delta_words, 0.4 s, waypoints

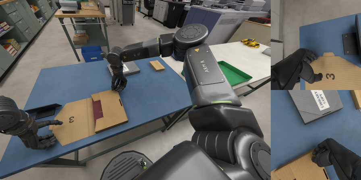R -109 444 392, -36 81 -46, 50 59 64, 5, tips 15 37 125, 21 57 125, 4 57 125, -13 57 122, -27 59 109. L -341 457 135, 33 83 46, 49 -56 67, 54, tips 15 -14 124, 21 -82 125, 4 -85 126, -12 -81 121, -28 -82 109. Base. Camera 492, 5 75 66, 100 -6 0

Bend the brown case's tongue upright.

R right 2 down 7 tipaway 0 open 10t500500500i502511503m499510504l500500500 L right 10 up 60 tipaway 11 cw 1 tipright 8 close 3t500501500i500501500m500505499l500499500 B500500500
